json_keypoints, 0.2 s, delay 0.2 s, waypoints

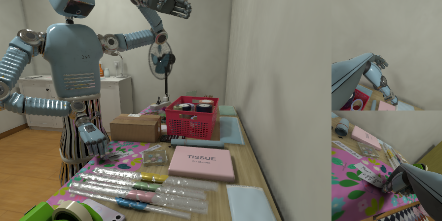R 433 -3 14, -3 7 -100, 98 18 -1, 0, tips 19 79 125, 18 94 126, 7 68 74, -9 64 58, -22 62 51. L 440 366 628, 77 -40 -50, -44 -90 4, 108, tips 16 -23 126, 25 -155 127, 7 -155 127, -11 -156 122, -28 -156 103. Camera 1232 -192 454, -81 52 -29, 54 84 -1
{"right": {"points": [436.4, -11.5, 134.1, 423.3, -5.2, 14.6, 443.0, -1.6, 14.3], "thumb": [18.8, 78.8, 125.4], "index": [18.1, 94.0, 125.7], "middle": [6.7, 67.8, 74.3], "ring": [-9.5, 63.5, 58.4], "little": [-21.8, 62.3, 51.4]}, "left": {"points": [348.2, 414.5, 687.6, 412.0, 308.9, 630.4, 468.9, 423.5, 625.5], "thumb": [16.1, -22.9, 126.3], "index": [24.9, -155.3, 127.3], "middle": [6.5, -155.1, 127.3], "ring": [-11.4, -155.8, 122.4], "little": [-28.0, -155.7, 103.1]}}

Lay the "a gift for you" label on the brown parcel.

{"right": {"points": [438.3, -21.2, 153.0, 423.6, -5.2, 34.6, 443.3, -1.6, 34.3], "thumb": [17.1, 87.5, 123.3], "index": [19.3, 86.1, 124.1], "middle": [7.6, 68.3, 69.4], "ring": [-9.8, 63.9, 58.3], "little": [-21.0, 61.7, 51.5]}, "left": {"points": [349.3, 414.0, 686.9, 413.0, 308.5, 629.4, 469.7, 423.2, 624.4]}}
